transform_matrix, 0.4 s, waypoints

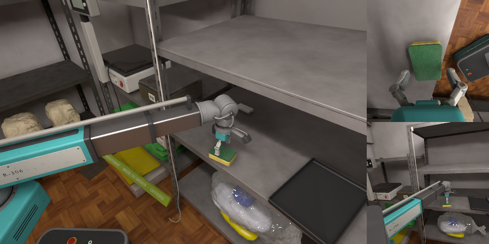R 343 -707 50, 1 1 -100, -82 57 0, 70. Camera -289 -634 665, 79 9 -60, 6 -100 -7
matrix: -0.565 -0.825 0.005 0.343 -0.825 0.565 0.008 -0.707 -0.010 0.000 -1.000 0.050; gripper: 0.070

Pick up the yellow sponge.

matrix: -0.558 -0.830 0.006 0.348 -0.830 0.558 0.008 -0.706 -0.010 0.000 -1.000 0.050
